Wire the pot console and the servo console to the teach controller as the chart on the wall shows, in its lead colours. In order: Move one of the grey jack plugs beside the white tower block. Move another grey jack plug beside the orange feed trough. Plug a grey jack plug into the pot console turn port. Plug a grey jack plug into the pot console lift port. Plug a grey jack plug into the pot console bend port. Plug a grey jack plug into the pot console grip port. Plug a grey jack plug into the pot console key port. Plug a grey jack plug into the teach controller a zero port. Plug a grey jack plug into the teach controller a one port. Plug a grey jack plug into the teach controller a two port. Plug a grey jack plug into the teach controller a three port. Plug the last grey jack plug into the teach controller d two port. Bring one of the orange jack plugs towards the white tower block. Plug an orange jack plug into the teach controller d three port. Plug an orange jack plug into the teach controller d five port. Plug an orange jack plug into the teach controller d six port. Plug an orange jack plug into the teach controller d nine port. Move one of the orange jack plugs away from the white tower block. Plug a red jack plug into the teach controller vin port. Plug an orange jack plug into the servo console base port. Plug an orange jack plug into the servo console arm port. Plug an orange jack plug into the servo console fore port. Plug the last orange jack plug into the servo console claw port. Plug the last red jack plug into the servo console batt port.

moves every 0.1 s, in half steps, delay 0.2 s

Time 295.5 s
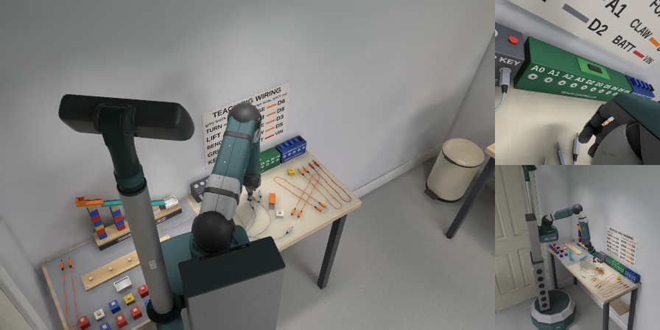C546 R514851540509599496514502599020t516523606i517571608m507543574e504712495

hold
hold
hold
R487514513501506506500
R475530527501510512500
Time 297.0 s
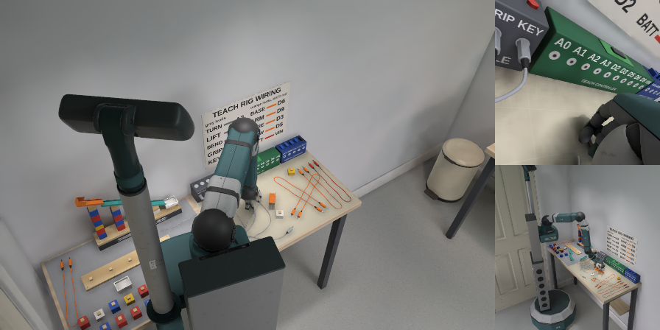C546 R511867543494600502534500594019t516523606i517571607m507543574e504728499

R511502475510534521500t501511497i502489496
R512502479508528517500t501512497i502489496m500500497
R509502487505516510500t501512497i501490497m500500497
Rt501510497i501492498m500500497
R504500498m500500497
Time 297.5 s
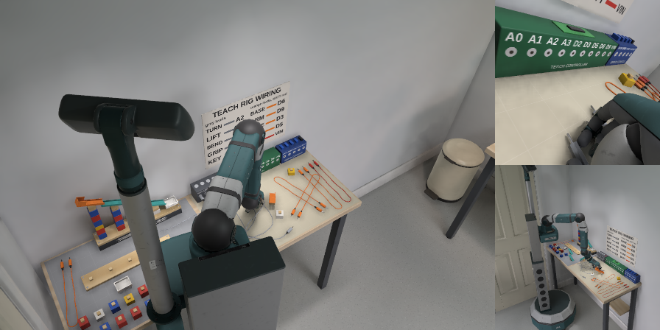C546 R513867538480597514557501582001t517535603i519559603m507543570e508729498

R504502498t502510495i502491497m500500497
R504502498500500500500t502511494i502489496m500500497
Rt502512494i502488496m500500497
Rt501513494
Ri501488494m500501498
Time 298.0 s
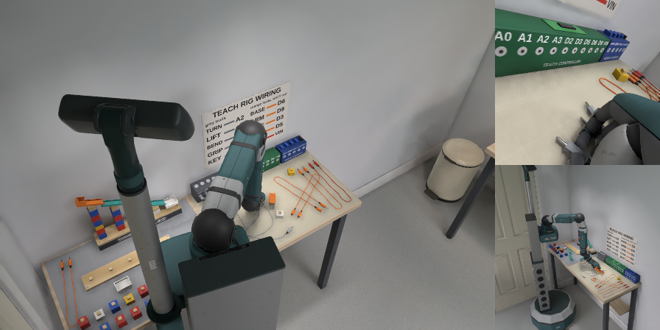C546 R513867537480597514558500582000t518536604i520558605m507543565e508729498

hold
hold
hold
hold
hold
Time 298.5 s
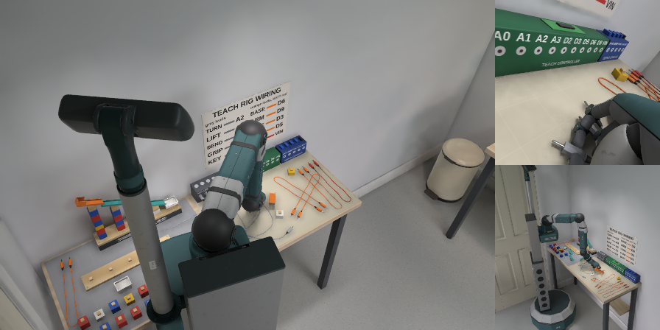C546 R514867537480597514558500581000t518536605i523557606m507544563e508729498

R498500502t503514492i498488493m500501499
hold
hold
R500500500
R500494500
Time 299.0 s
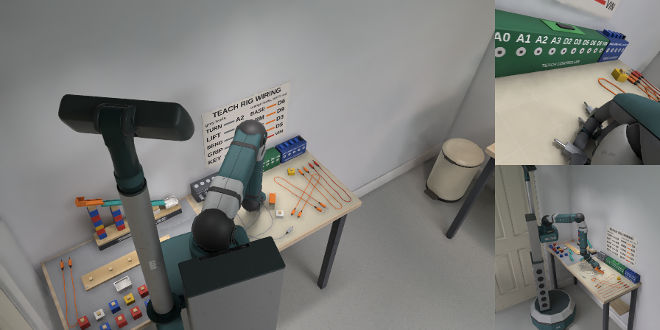C546 R513867537480597514558500582000t518537605i519557606m507545562e508728498

R500470500
R498444500498502502500
R491428507495506509500
R482428516490512515500
R472452523480520524500
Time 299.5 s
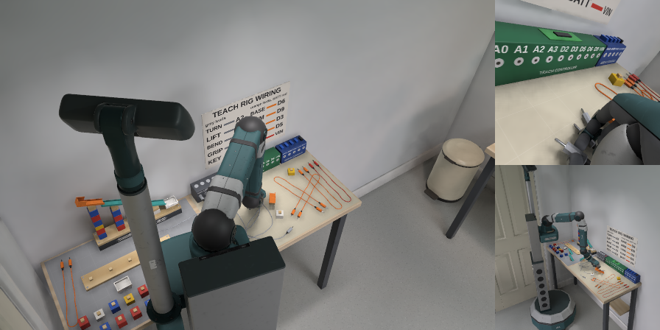C546 R513857538478597513559503580000t518537605i519557606m507545562e507718496

R469478527475528531500
R467494528471534531500
R465502530471536529500
R463514532472532523500
R461524534476524517500
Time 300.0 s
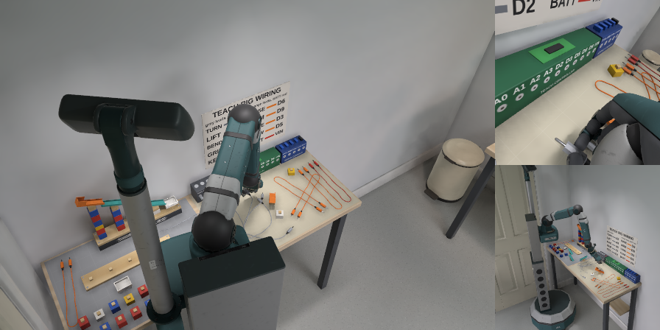C546 R505850543458591503572531562000t518537605i519557606m507545562e501711495

R464530540485510510500
R468530544494500503500
R481520528
hold
hold
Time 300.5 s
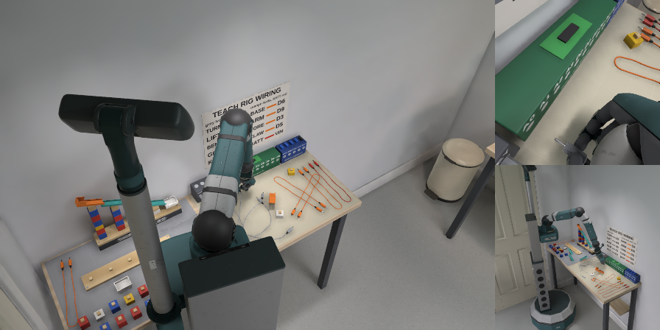C546 R496857553449586496575547547000t518537605i519557606m507545562e496720499

hold
hold
R495500509508494497500
R490500515513488495500
R488500517510490497500
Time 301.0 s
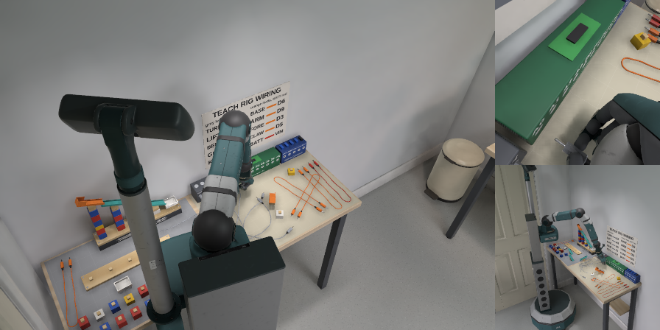C546 R495857553449586496575546548000t518537605i519557606m507545562e496720499

R488500519506494497500
R488500517502496500500
R490500515
R493500509500498500500
hold
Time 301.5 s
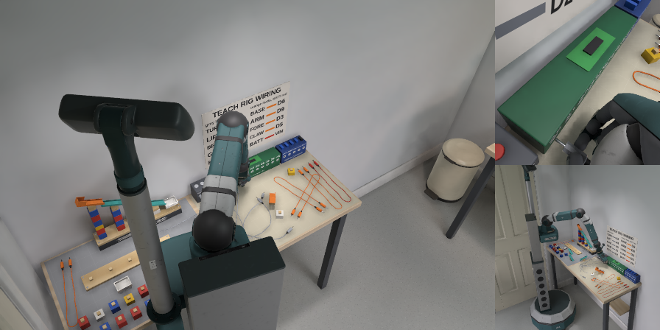C546 R492857558451587498572542556000t518537605i519558606m507545562e494722500

Rt501513493
hold
hold
hold
hold
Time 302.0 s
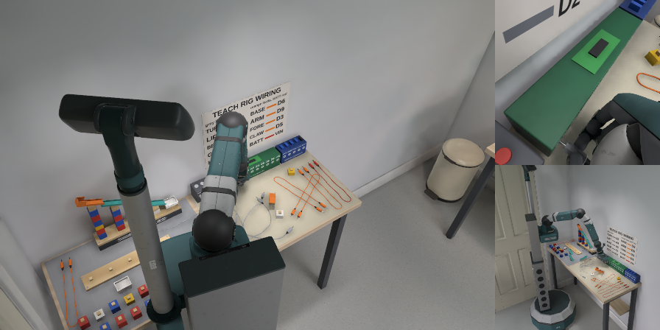C546 R492857559451587498572542556000t518538605i519558607m507545562e493722500

hold
R495498507500502502500t501511493i503487491
R491498513498504502500
R490498515
R490498515
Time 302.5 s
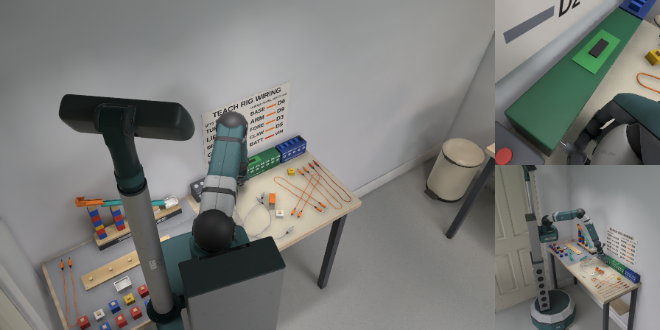C546 R491857559451587498572542555000t518538605i518558607m507545562e493723500

R492498515
R493498513
R495498511502500500500
hold
hold
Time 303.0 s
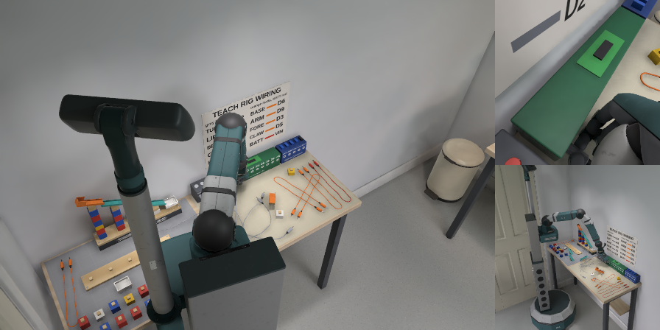C546 R490857561450586498572543554000t517537605i518558607m507545562e492723501

R500498502
R504498496500500500500t502509496i502489493
Rt501503499i501496498
R502496498t500499500i500501500
R510486497500502500500t500497500i500503500
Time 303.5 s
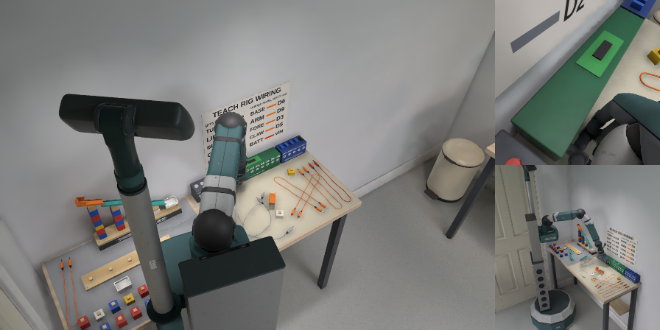C546 R490857561450587499573543554000t517537605i518558607m507545562e493723501

R521472492500504500500t499494501i499505500
R536454480500506500500t500493502i499506500m500499505
R545446473502504498500t500493501i499506500m500498507
R547460473505488491500m500499508
R544480477506472485500t501497500m499500506
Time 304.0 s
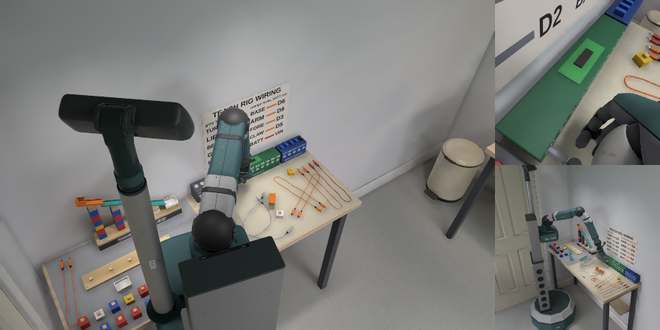C546 R497849557450587501575542552010t517530606i518565607m507544567e496714497

R539492484508460479500m499500505
R533496488510454477500t500498500i500502500
R529498489509454475500m500500502
R527500489509454473500t500498500
R527500489509454471500t500498500
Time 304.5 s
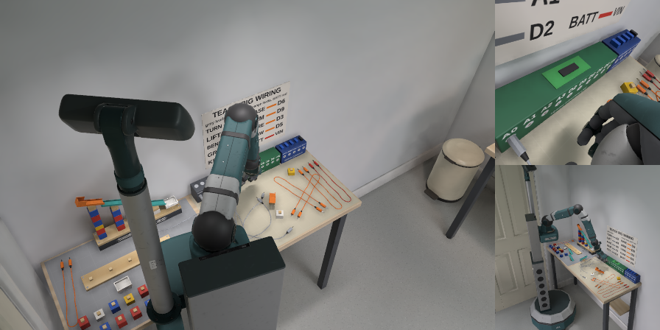C546 R508846552468595494558525577014t517526606i517568607m506544574e501710495

R527500489507456471500t500498500i500502500
R527504489507458469500
R525508487507458469500t499498500
R527516487507458467500i499501500
R529524485505460467500t500498500
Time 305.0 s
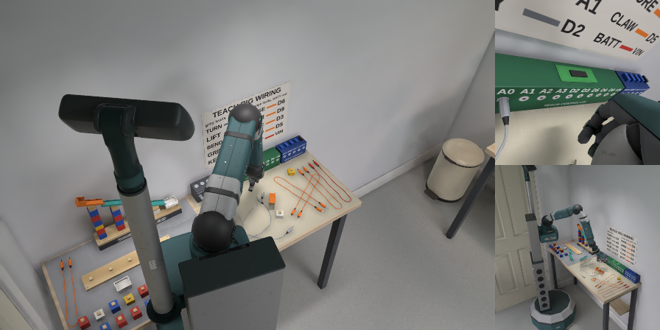C546 R516847550498600494527507596018t517524606i517570607m506544574e504710494

R527532487505466469500
R523536490503476475500
R513524495502486486500i500501500
R506510497
R502502498500500500500
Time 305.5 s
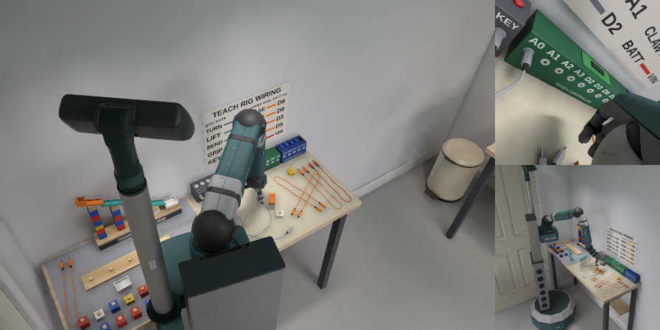C546 R522854547522597500501500600020t517522606i517571607m506544574e507717496

R500500498
R500500500500502502500t500501500
R496508502503514510500t500504499i500497499m500500499
R494518505504528522500t500504500i500496500m500499500
R492526505505538530500t500504500i500496500m500500501
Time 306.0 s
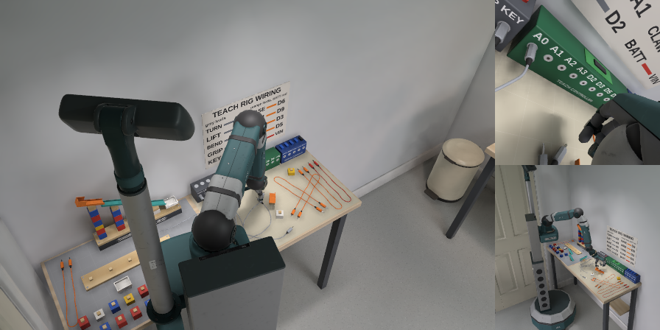C546 R522855547518598500508499600018t517524606i517570607m506544574e507718496

R491530507507542531500i500496501m500500501
R490532505509542531500i500496501
R492530505507538527500t500502500i500495500
R494534501504526520500t501502500i501496500
R496534500503512510500t500501500i500498499m500500499
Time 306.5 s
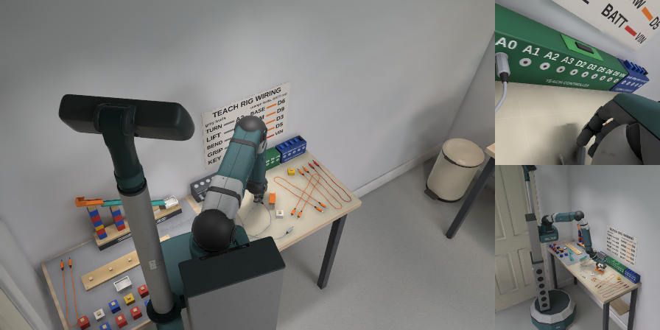C546 R519862548493600504540500592012t517528606i517565608m506543575e508725498

R498522500t501506498i501493497m500500497
Rt500503500i500495500m500501500
R502502500500500500500t500503501m500500501
Rt500502501i500497501
Rt500503501i500496501
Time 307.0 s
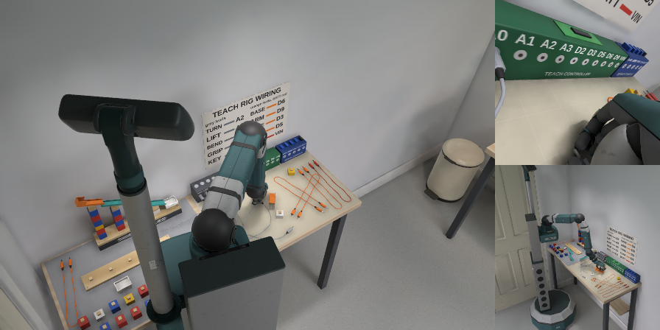C546 R519867549489599505545500589003t518532606i518558607m506544574e508730498

R500502500t500503500i501496500
R500500500t500504500i501495500
R498498498i501495500
Rt500503500
R500498500t500501499i500498499
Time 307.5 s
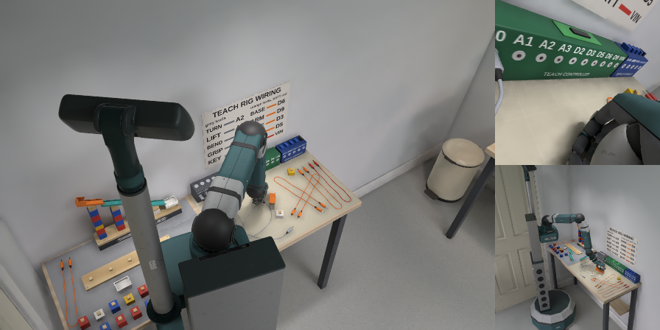C546 R519867549489599505545500589000t518536606i519553608m506543574e508729498

Rt501507495i501493495m500500497
Rt502513492i503488491
Rt502513492m500500497
R496500502t502515492i503487491m500500497
R487500509500498500500m500500497
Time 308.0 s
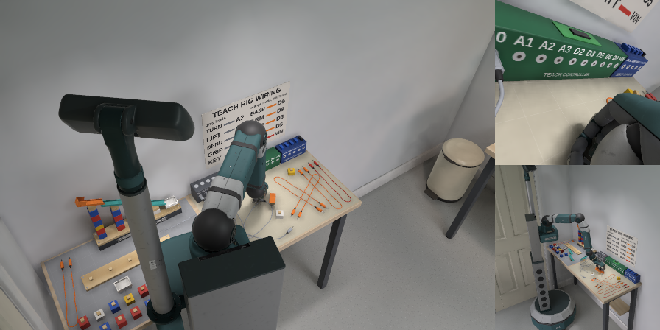C546 R519866549489599505545500589000t518538605i519551607m506543571e508729498

R476500519500494500500i503486491m500500497
R468502522500492500500i503486490m500500497
R468502522500492500500
R468502522500492500500t502515491m500500497
R470502521500494500500t501511494i502490493m500500498
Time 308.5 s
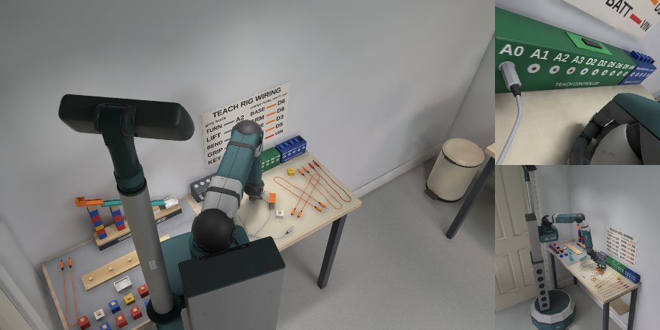C546 R513866553489599505541500591000t518538606i519551607m506544567e504730499

R481502512t500503498i500497498m500500501
R492502505t500499500i500501500
R498502500500500500500t500496500i500503500
Rt500494500i499507500m500500501
Rt499487501i498516500m500500502
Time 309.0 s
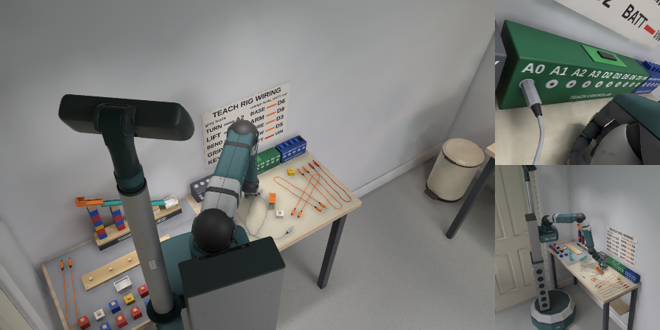C546 R509867556488599504538500593000t518537606i519552607m506543567e502730500

Rt499491501i498513500m500500502
Rt500495500i499508500m500500502
Rm500500505
Rt500501500m500500505
R502498500
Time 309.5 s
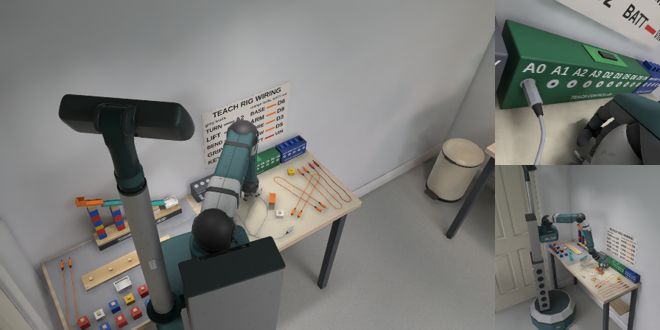C546 R509867556489599504538500593013t517527606i517567608m506543571e502731500

R512492495500502500500
R521486492500504500500
R525484489500506500500
R523486491500506500500
R515492494
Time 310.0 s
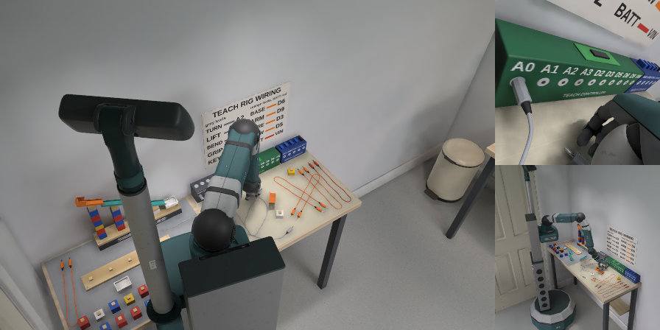C546 R513864554489599505541500591013t517527606i517567608m506543574e504728499

hold
hold
R500502500t500501500i500499500
R502512496
R501522492t501504499i501496499m500500498
R501520492t500501500i500499500m500500501
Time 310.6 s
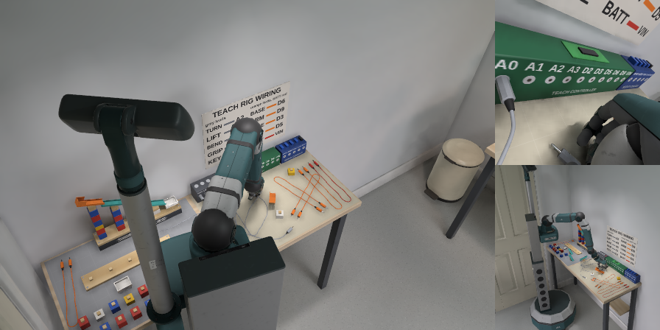C546 R514864553489599505542500591012t517528606i517566608m506543574e505728499

R502512496t501504499i501496499m500500499
Rt500503501i500496501m500500501
hold
R504502500500502500500t500502501i500496501
R506504497t500503500i501495500
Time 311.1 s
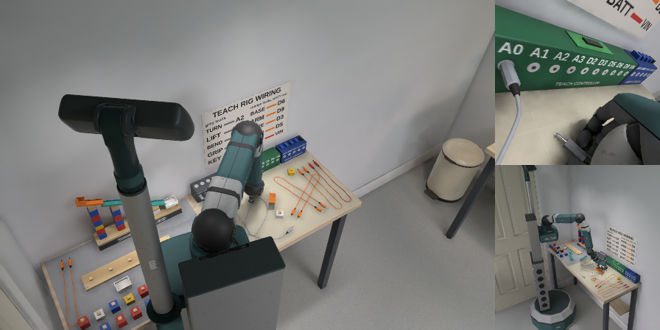C546 R515867552489599505542500591006t518532606i518562607m506543573e505730499

Ri501495500
Rt499500500i501495500
Rt500503498i500496498m500500499
Rt501510495i501491494m500500497
Rt502515491i503487491
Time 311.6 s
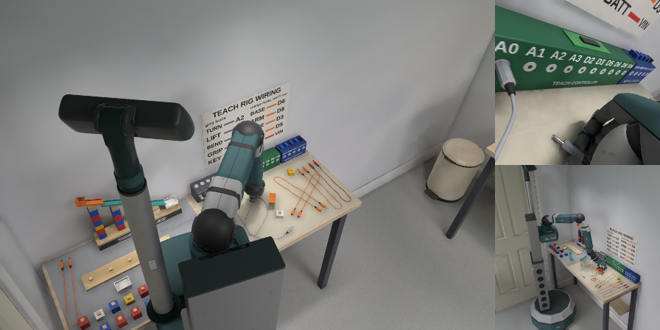C546 R515867552489599505542500591001t518534606i519556608m506543574e506730499

Rt502514492i503488492m500500497
Rt502515493i503486493m500500497
Rm500500497
R500500500m500500497
R500498500i503486492m500500497
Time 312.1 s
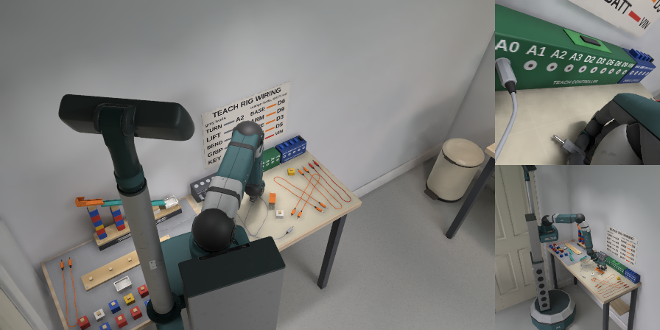C546 R515867552489599505542500591000t518536605i519555607m507544569e506730499

R494494501
R481492506500496500500i503486491m500500497
R469490511500494500500
R467484514500492500500
R473474509m500501498
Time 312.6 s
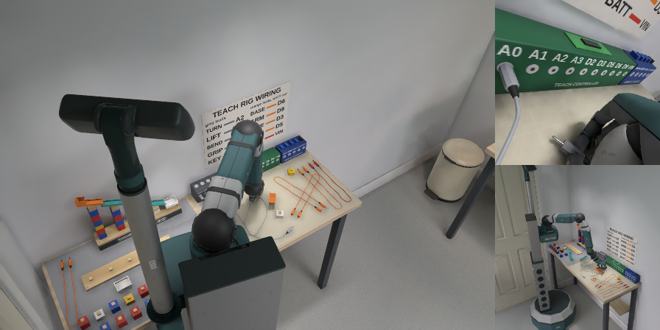C546 R513866553489599505541500591000t518536605i519555608m507544565e504729499

R480462504498498502500
R488458499495504507500
R494468499488516515500
R496482498478528522500
R496488498475534527500
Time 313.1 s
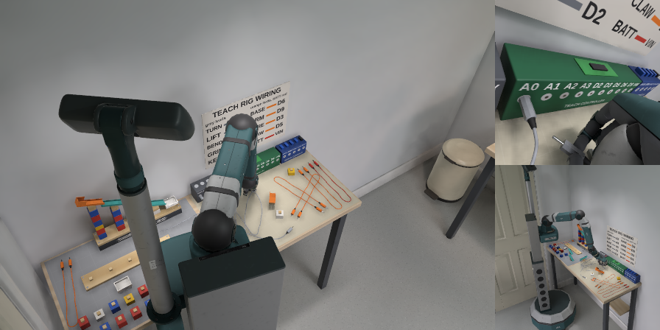C546 R508858554486599502540504591000t518536605i519555608m507545563e501721498

R496490498472536525500
R498490496472538523500
R498490498472540521500
R496494502470540519500
R491502509471534515500
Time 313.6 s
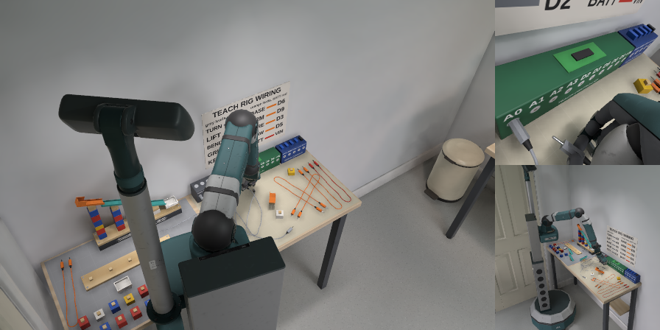C546 R505855553462592489563534570000t518536605i519555608m507545563e501718498

R482514520479524510500
R478520524487514505500
R488512517
R497504506
R500500500
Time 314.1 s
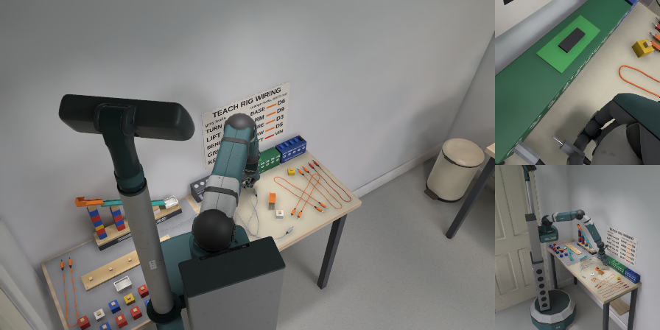C546 R501857556449584482572553546000t518536605i519555608m507545563e499725500

R500500500500500500500
hold
hold
R500500498
R498502500498500500500
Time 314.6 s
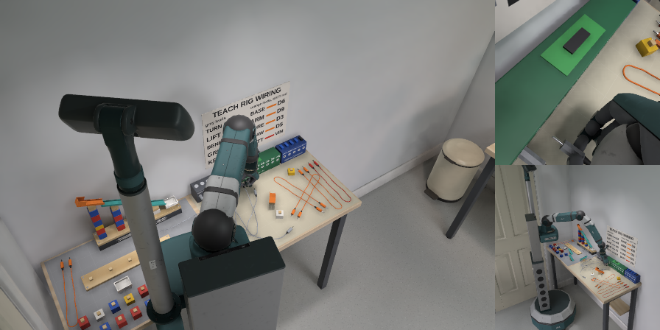C546 R501857557449584482572553545000t518536605i519555608m507545563e499725500

R495504507494502501500
R491506513490504503500
R492502517
R492500515496500500500
R490500515500498500500
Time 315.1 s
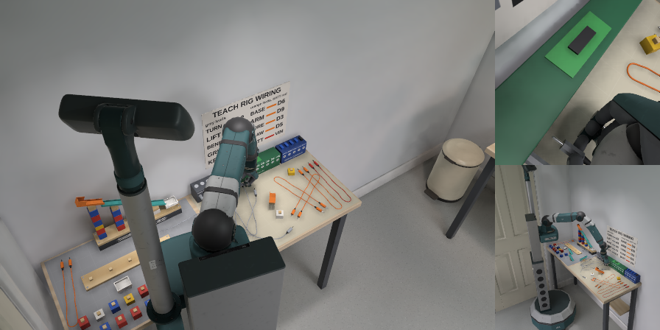C546 R500858559448583479572556542000t518536605i519555608m507545563e498729501

R491500513500498500500
R495500507
hold
hold
hold
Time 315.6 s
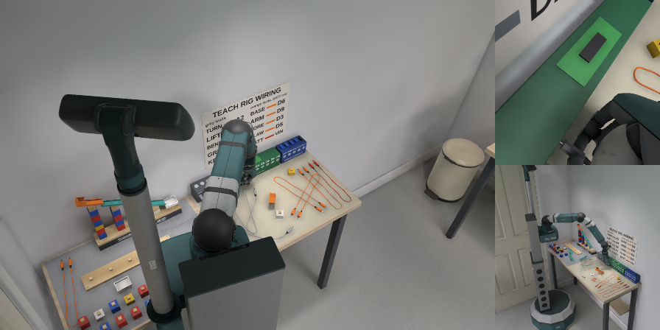C546 R498858561448582478571556542000t517536605i519556608m507545563e497731501

hold
hold
R495500509
R491500513500502500500t504514493i503486490
R490500515500504500500
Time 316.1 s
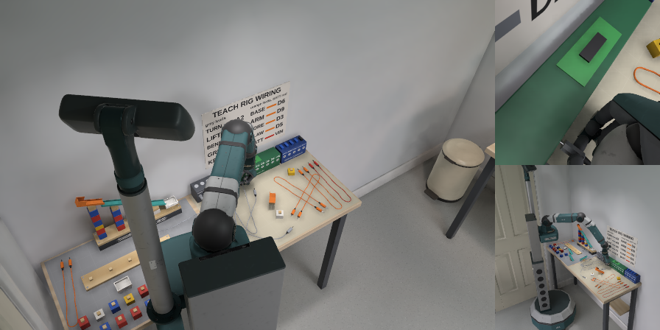C546 R498858562448582478571556542000t517536605i519556608m507545563e497731501

R490498515
R492498515
hold
R495498509
hold
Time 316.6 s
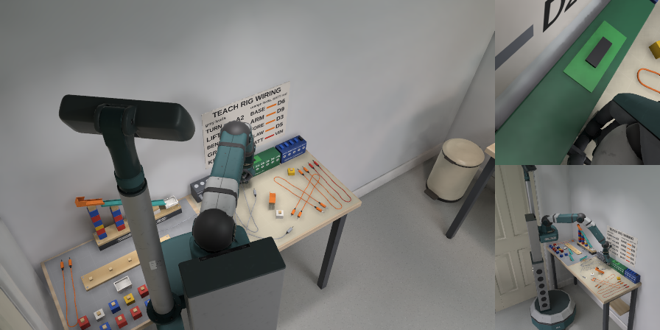C546 R497858563447582479572557540000t517536605i519556607m507545563e496732501

hold
hold
hold
hold
hold
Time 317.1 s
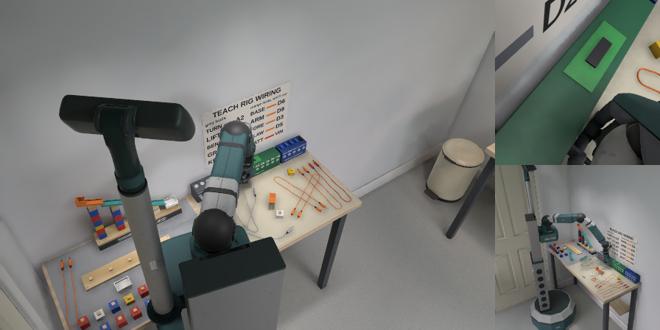C546 R497858563447582479572557540000t517536605i519556607m507545563e496732501

hold
hold
hold
hold
hold
